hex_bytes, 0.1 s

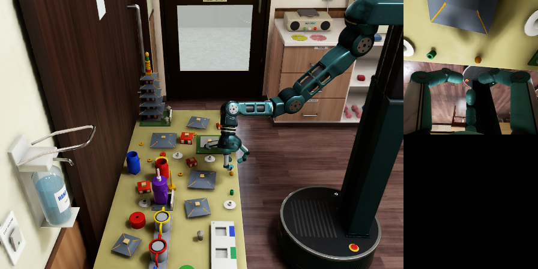R 125 1010 1227, 21 98 1, 42 -10 90, 32, tips 0 -25 137, 21 12 136, -21 12 136. Base. Camera 1808, -1 57 82, 100 1 0

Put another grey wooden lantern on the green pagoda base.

800800800800800800C7880080080080080080080080080087D801833
